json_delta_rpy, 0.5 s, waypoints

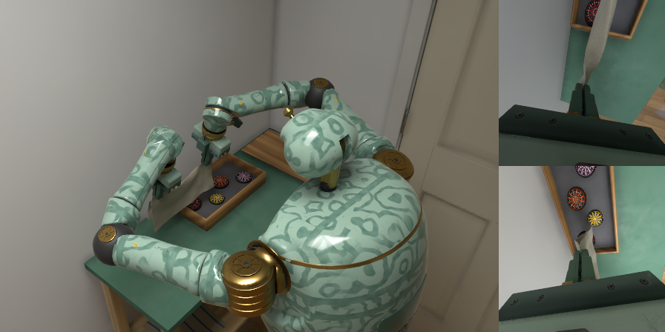R 583 -67 997, 26 3 -96, -96 -10 -27, 2. L 562 127 997, 25 3 -97, -96 -11 -25, 2. Base. Camera -347 676 1944, 55 -55 -63, -70 -72 1

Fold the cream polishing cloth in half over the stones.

{"right": {"position": {"x": 54.1, "y": -104.6, "z": -3.9}, "rotation": {"roll": 1.0, "pitch": -9.2, "yaw": 0.0}, "grip": 0.00}, "left": {"position": {"x": 53.5, "y": -104.5, "z": -5.1}, "rotation": {"roll": 0.7, "pitch": -9.3, "yaw": 0.1}, "grip": 0.00}, "base": {"forward": -0.1, "left": 0.4, "turn_left": 0.0}}
